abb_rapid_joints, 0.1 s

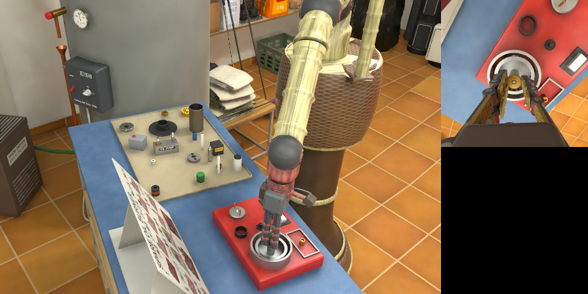R joints -63 62 18 49 -1 51 98, 395 694 113, 2 0 -100, -57 -82 -1, 26. Torso joints 448. Base. Camera 685 1513 997, -14 -81 -57, -99 15 2
MoveAbsJ [-62.6,61.7,18.1,49.0,-1.3,50.5,98.0], vmax, fine, tool0;
g_MoveTo 25.5;
Set_torso [447.9];
Set_base [0.0,0.0,0.0];

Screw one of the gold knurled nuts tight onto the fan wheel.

MoveAbsJ [-62.6,61.8,18.1,48.7,-1.0,50.8,127.2], vmax, fine, tool0;
g_MoveTo 21.6;
